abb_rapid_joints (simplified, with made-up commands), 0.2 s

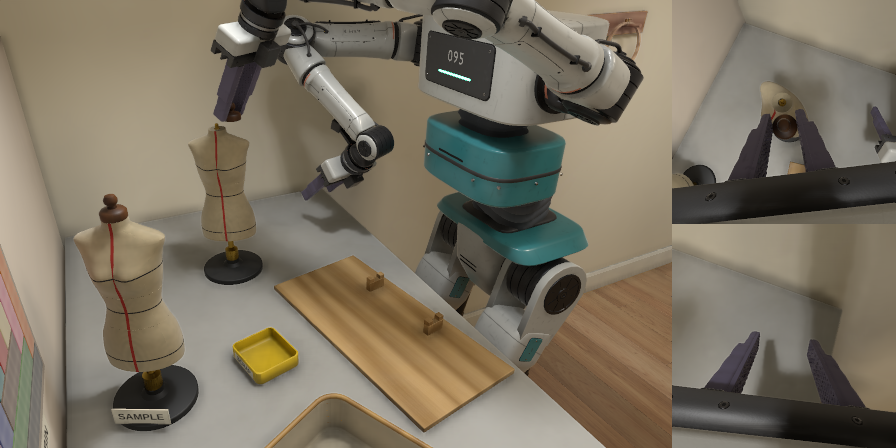R joints 96 17 -132 127 -105 103 8, 318 -273 78, 21 -72 -66, -96 -28 0, 64. L joints 118 7 -102 70 -61 63 2, 554 -101 352, 26 -43 -87, -85 -53 1, 32. Torso joints 366. Base. Camera 748 808 604, -36 -81 -47, -91 41 -1
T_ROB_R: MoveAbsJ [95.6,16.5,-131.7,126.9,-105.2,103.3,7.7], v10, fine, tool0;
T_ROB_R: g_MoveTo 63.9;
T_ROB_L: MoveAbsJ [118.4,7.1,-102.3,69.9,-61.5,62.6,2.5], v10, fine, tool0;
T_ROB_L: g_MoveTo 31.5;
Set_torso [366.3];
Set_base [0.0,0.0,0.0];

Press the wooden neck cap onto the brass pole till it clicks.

T_ROB_L: MoveAbsJ [117.1,2.1,-101.7,62.4,-61.2,63.7,0.6], v150, fine, tool0;
T_ROB_L: g_MoveTo 22.1;
Set_base [-0.1,0.0,0.0];
